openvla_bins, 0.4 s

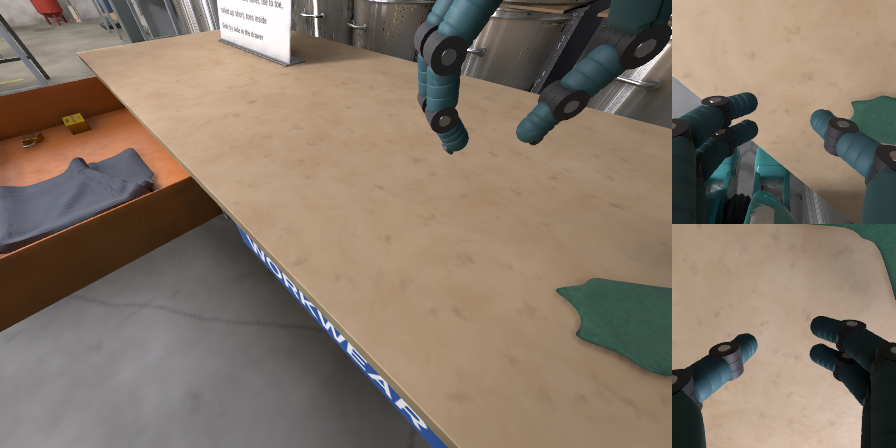R 429 -132 227, 0 67 74, -59 60 -54, 39, tips 0 -29 146, 12 27 147, -12 27 147. L 107 -70 167, 1 67 74, 100 1 -2, 39, tips 0 28 146, 12 -27 146, -12 -27 147. Base. Head 0 48. Camera 1031, 0 -67 -74

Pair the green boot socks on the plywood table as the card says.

128 128 128 128 128 128 77 128 128 128 128 128 128 128 128 128 128 128 128 128 128 128 78 128 128 128 128 128 128 128 128 128 126 123 126 128 128
